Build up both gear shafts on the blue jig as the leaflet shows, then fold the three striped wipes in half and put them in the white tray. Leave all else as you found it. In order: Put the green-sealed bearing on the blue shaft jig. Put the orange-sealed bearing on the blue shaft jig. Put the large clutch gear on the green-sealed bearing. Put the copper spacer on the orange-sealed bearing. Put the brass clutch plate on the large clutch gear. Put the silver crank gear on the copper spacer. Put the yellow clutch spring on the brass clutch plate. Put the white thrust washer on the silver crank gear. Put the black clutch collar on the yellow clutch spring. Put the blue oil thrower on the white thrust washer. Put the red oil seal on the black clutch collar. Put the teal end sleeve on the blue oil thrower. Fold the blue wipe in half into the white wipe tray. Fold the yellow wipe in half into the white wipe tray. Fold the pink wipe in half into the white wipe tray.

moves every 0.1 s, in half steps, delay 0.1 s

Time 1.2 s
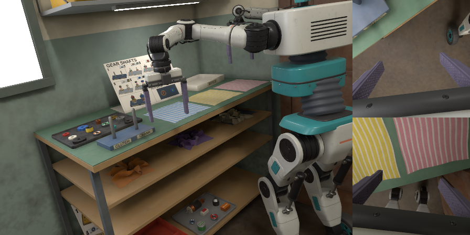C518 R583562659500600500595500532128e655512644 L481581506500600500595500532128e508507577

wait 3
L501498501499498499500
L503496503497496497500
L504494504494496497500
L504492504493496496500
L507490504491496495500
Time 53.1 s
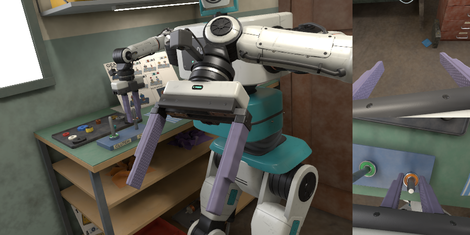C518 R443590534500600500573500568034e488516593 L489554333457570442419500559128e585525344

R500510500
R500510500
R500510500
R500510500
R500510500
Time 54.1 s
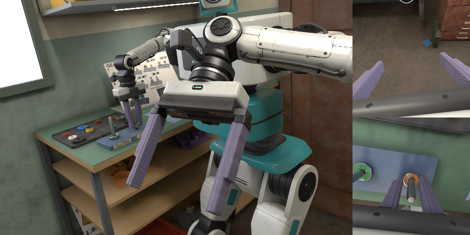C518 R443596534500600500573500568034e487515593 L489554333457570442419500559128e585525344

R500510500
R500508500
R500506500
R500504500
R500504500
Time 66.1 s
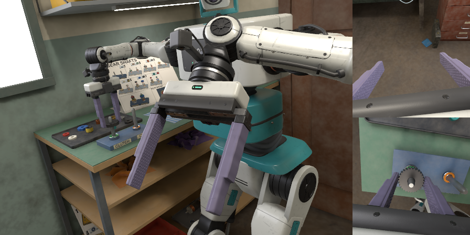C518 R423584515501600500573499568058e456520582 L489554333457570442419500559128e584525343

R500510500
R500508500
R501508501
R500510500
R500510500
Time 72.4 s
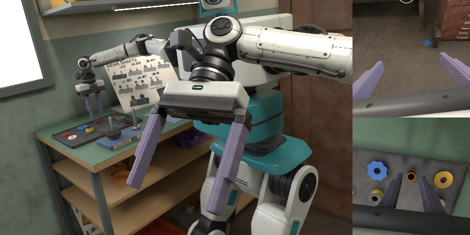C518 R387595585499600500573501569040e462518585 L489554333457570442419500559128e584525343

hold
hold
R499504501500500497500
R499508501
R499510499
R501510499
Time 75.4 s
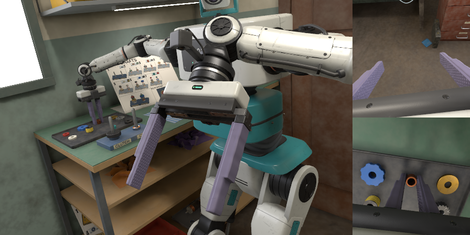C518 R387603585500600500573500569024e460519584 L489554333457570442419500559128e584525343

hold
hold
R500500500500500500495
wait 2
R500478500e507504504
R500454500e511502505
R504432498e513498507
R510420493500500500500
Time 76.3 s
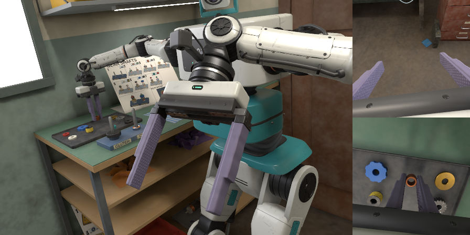C518 R387594585500600500573500568023e462519585 L489554333457570442419500559128e584525343

R523422478
R540432463
R552450450
R561466444
R565476440
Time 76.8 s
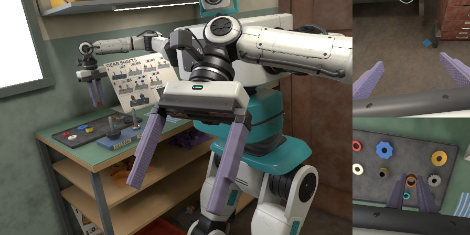C518 R399577574499600501573500568023e472515589 L489554333457570442419500559128e584525343

R567480437e543498513
R567482437
R567486437
R569492436
R567496434
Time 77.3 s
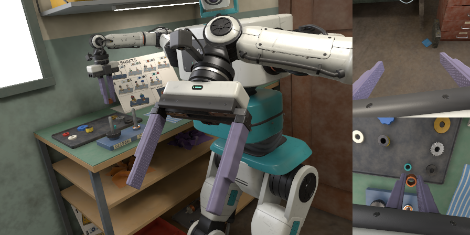C518 R417572557499600501573500568023e484513592 L489554333457570442419500559128e584526343

R567500434e523504505
R567502437e519506504
R562502440e516500504
R555502447e509504503
R540502461e504500501
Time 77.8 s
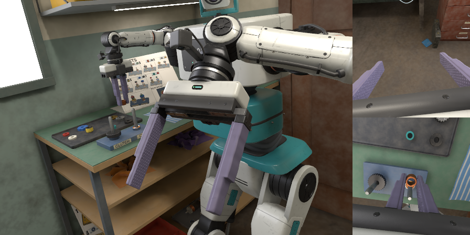C518 R435572541499600501573500568023e489514593 L489554333457570442419500559128e584525343

R526502475e504498501
R512500487e497502500
hold
hold
hold
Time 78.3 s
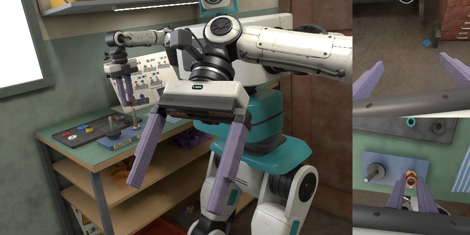C518 R438573538500600500573500568023e488514593 L489554333457570442419500559128e584525343

R512500490
R523500481
R522504482
R514508488
R505506494
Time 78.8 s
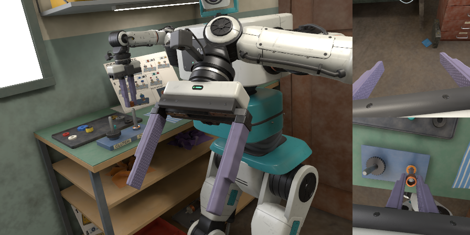C518 R442574534500600500573500568023e489513593 L489554333457570442419500559128e584525343

hold
R501500499
hold
R500500500
R500504500
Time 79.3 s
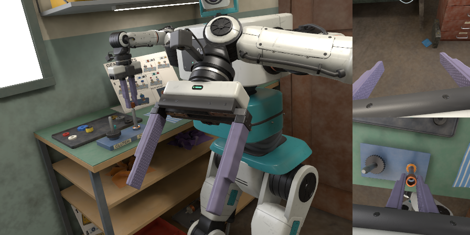C518 R443574534500600500573500568023e489513593 L489554333457570442419500559128e584525343

R500510500500502503500
R500512500
R500510500500500500500
R499510501
R499510501
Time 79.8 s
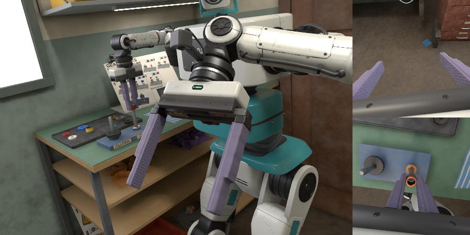C518 R443577534500600500573500568023e489513593 L489554333457570442419500559128e584525343

R499510501
R499512501
R499512501
R499510501
R499510501
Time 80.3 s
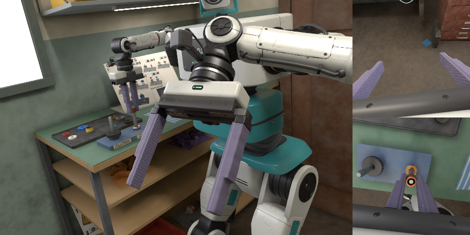C518 R443580534500600500573500568023e490513593 L489554333457570442419500559128e584525343

R499512501
R499512501
R499512501
R499512501
R499510501
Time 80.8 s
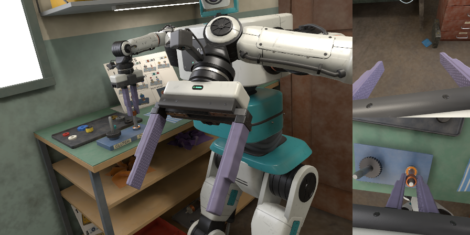C518 R443583534500600500573500568023e490512593 L489554333457570442419500559128e584525343

R499510501
R499512501
R499512501
R499510501
R499510501
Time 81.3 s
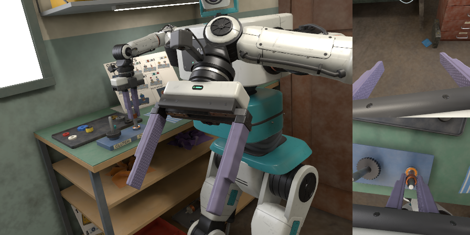C518 R443586534499600500573501568023e490512593 L489554333457570442419500559128e584525343

R499512501
R499512501
R497512500e499504501
R497510500e494508500
R499510501
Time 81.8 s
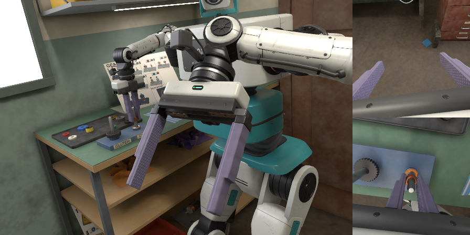C518 R443589534500600500573500568023e489513593 L489554333457570442419500559128e584525343

R499512501
R499512501
R497510500
R497512500
R499512501
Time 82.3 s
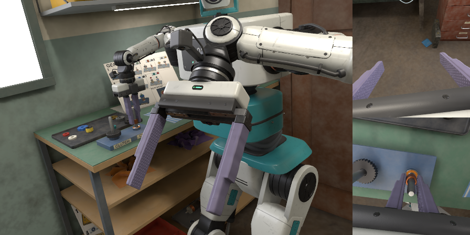C518 R443592534500600500573500568023e488512593 L489554333457570442419500559128e584525343

R499510501
R497510500
R497512500
R499510501
R499506501
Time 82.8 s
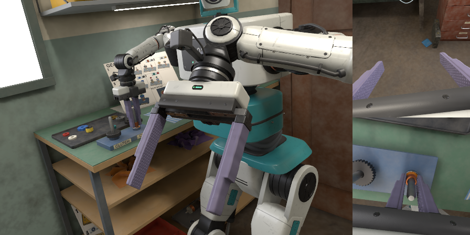C518 R443595534500600500573500568023e487512592 L489554333457570442419500559128e584525343

R499504501
R497504500
R497504500
R497506500
R499500501
hold
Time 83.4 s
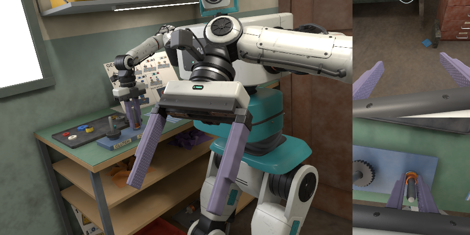C518 R443596534500600500573500568023e487512592 L489554333457569442419500559128e585525343

hold
hold
hold
hold
R497500500500500500512
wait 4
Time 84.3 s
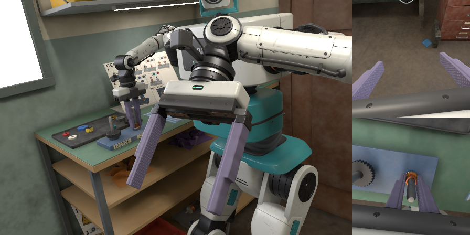C518 R442596534499600500573500568035e487512592 L489554333457570442419500559128e584525343

hold
hold
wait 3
R503484500
R500468503500500500511
R488462516
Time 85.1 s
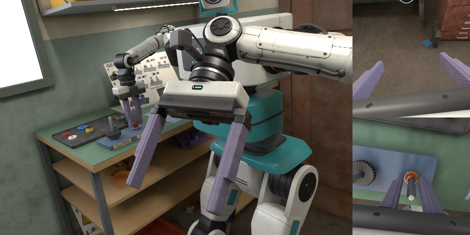C518 R442592534499600500573501568035e488512593 L489554333457570442419500559128e584525343

R473466532501500499524
R462480546
R456494555500498500520e510502501
R456500558e507508501
R459502561500500500500
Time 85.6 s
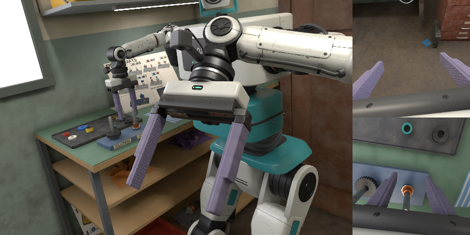C518 R432587547500600500573500569063e491512593 L489554333457569442419500559128e585525343

R462504563
R465506563
R465508563
R464508565
R464506565e492508500
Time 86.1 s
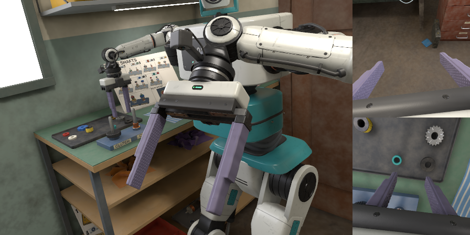C518 R421589566500600499573500569063e491512593 L489554333457570442420500559128e585525344

R465506563e489510500
R465508563e484506499
R464508565e480504498
R465506563e480506498
R467506565e477510498
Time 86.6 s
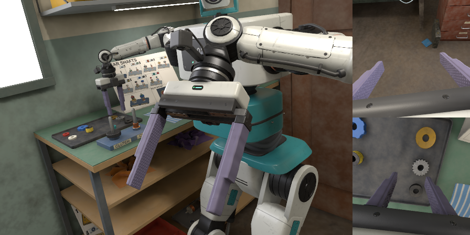C518 R412591582500600499573500569063e486514592 L489554333457570442420500559128e585525344

R465508563
R465510563
R469518553
R474526542
R484526526
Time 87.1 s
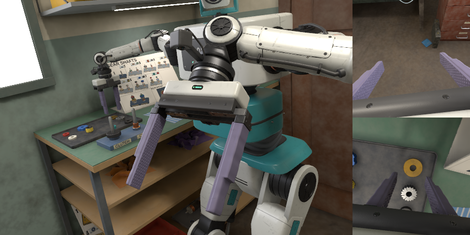C518 R403595598500600499573500569063e477516591 L489554333457570442420500559128e585525344

R492520512
R497510503
hold
R500500500
hold
R500500500500500500496
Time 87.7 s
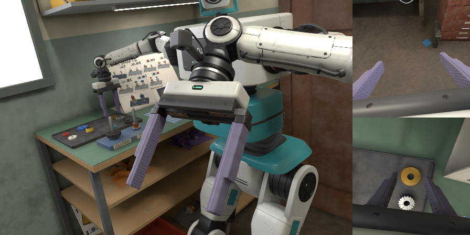C518 R402598599500600500573500569063e476517590 L489554333457570442419500559128e585525343

R499504499
R499508499
R499510499
R499510499
R500510500
R500510500
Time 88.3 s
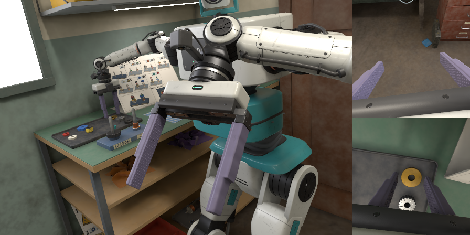C518 R402600599500600500573500569059e475517590 L489554333457570442419500559128e584525343

R500508500
R500508500
R500510500
R500508500
R500504500
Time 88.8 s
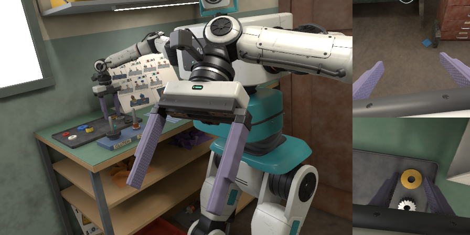C518 R402603599500600500573500569059e475517590 L489554333457570442419500559128e584525343

hold
hold
R500500500500500500494
hold
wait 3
R500500500500500500494
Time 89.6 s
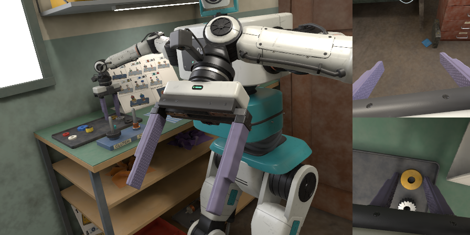C518 R402603599500600500573500569053e474517590 L489554333457570442419500559128e585525343

hold
R500500500500500500494
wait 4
R500480500
R500456500
R500434497e511494502
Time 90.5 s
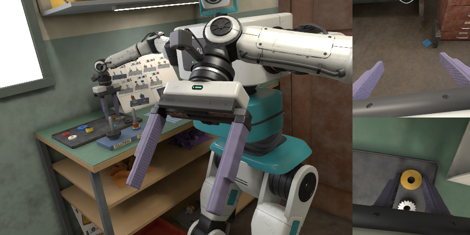C518 R402600599500600500573500569049e475516590 L489554333457570442419500559128e584525343

R501420490e511494502
R508420471e516492504
R511430450
R514450433
R516468422
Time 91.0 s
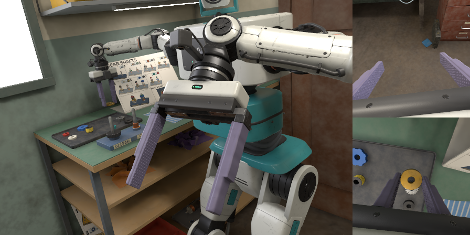C518 R404580591500600500573500568049e480514591 L489554333457569442419500559128e584525343

R517476415
R519480413e500502500
R519482413e493506499
R516484413e489504498
R517488412e484502496
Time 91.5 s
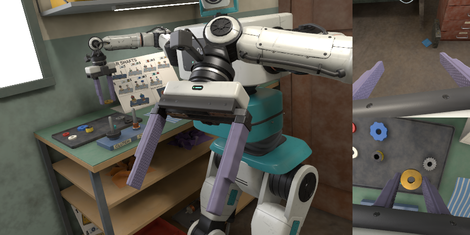C518 R409574567500600501573500568049e479514591 L489554333457570442419500559128e584525343

R520490412e476504494
R517494412e473506494
R517498412
R517500412
R519500413
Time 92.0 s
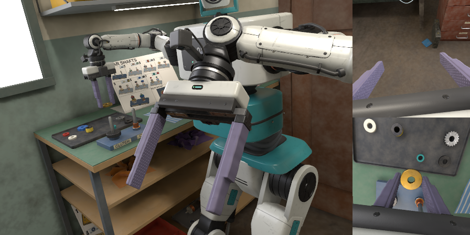C518 R414572543500600501573500568049e471515589 L489554333457569442419500559128e584525343

R517500420
R513500430
R510500449
R508500469
R504500484
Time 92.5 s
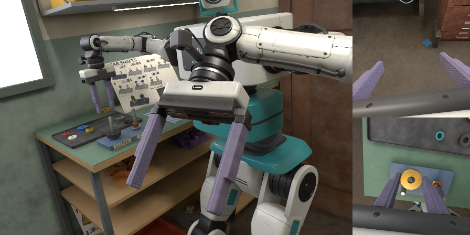C518 R418573524500600500573500568049e461517584 L489554333457570442419500559128e584525343

hold
hold
hold
R503498494
R508498486500502500500
R513500477
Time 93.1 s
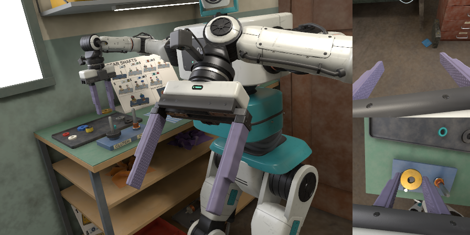C518 R419572522500600500573500568049e459518584 L489554333457570442419500559128e585525343

R516500474
R515500473
R513502477
R509506484
R504508493
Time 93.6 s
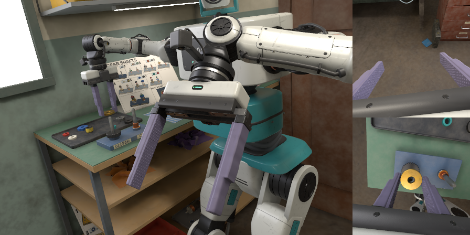C518 R422573516500600500573500568049e456519581 L489554333457570442419500559128e585525343

hold
hold
hold
R500502500
R501506499500498500500
R501510499
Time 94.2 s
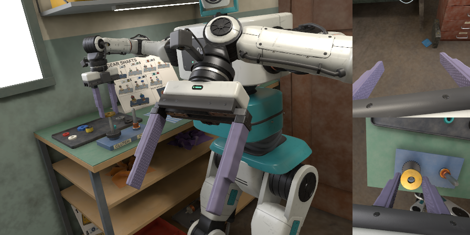C518 R423574515500600500573500568049e456519581 L489554333457570442419500559128e585525343

R500510500
R500510500
R500510500
R500510500
R500510500
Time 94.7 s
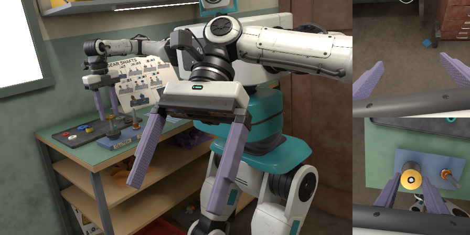C518 R423578515500600500573500569049e456518582 L489554333457570442419500559128e585525343

R500510500
R500510500
R500510500
R500510500
R500510500
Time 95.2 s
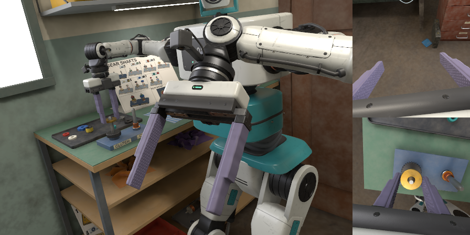C518 R423581515500600500573500569049e457518582 L489554333457570442419500559128e585525343

R500510500
R500510500
R500510500
R500510500
R500510500
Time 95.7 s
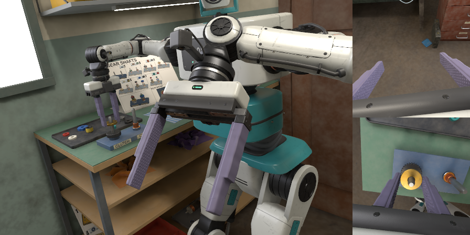C518 R423584515500600500573500569049e457518582 L489554333457570442419500559128e585525343

R500510500
R500510500
R500510500
R500510500
R500510500
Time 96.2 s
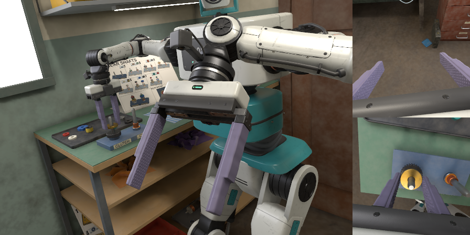C518 R423587515500600500573500569049e457518582 L489554333457570442419500559128e585525343

R500510500
R500510500
R500510500
R500510500
R500510500
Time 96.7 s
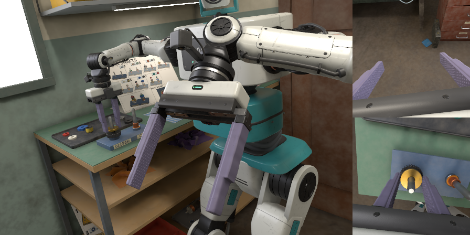C518 R423590515500600500573500569049e457518582 L489554333457570442419500559128e585525343

R500508500
R500506500
R500504500
R500504500
R500504500
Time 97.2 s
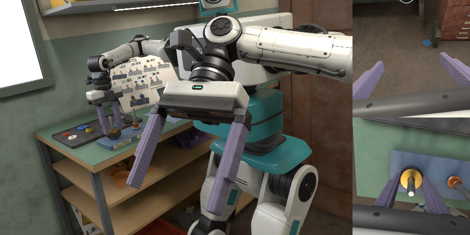C518 R423592515500600500573500569049e457518582 L489554333457570442419500559128e585525343

hold
R500504500
R500506500
R500508500
R500500500
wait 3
